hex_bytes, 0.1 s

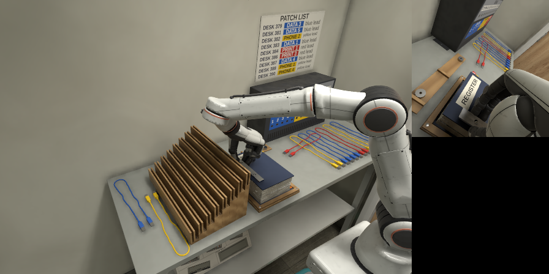R 137 591 765, 0 100 -2, 87 1 50, 19, tips 21 43 176, 33 82 177, 9 83 178, -15 61 79, -31 59 72. Base. Camera 705, -1 53 85, 100 1 0

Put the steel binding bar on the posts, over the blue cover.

800800800800800800D97800800800800812800800810802800800800800800800800800800
